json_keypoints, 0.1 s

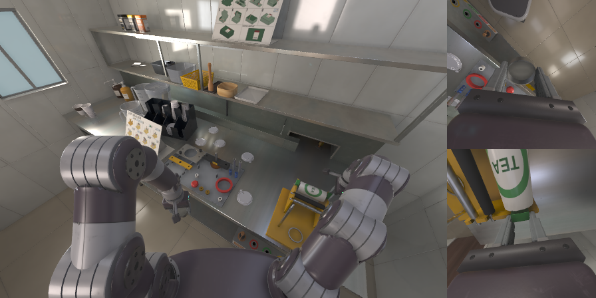R 404 -552 183, 1 0 -100, 86 -51 0, 33. L 310 185 229, 1 0 -100, -11 99 0, 57. Base. Camera 25 -3 882, 72 0 -69, 0 -100 0
{"right": {"points": [403.3, -552.0, 302.9, 381.4, -538.5, 182.8, 426.7, -565.6, 183.0]}, "left": {"points": [309.2, 184.7, 349.1, 306.4, 222.9, 229.1, 314.5, 146.6, 229.1]}, "base": [0.0, 0.0, 0.000]}

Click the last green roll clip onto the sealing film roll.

{"right": {"points": [402.5, -552.2, 303.6, 374.0, -534.7, 183.5, 432.2, -569.5, 183.7]}, "left": {"points": [309.3, 185.1, 348.9, 306.7, 221.3, 228.8, 314.4, 148.7, 229.0]}}
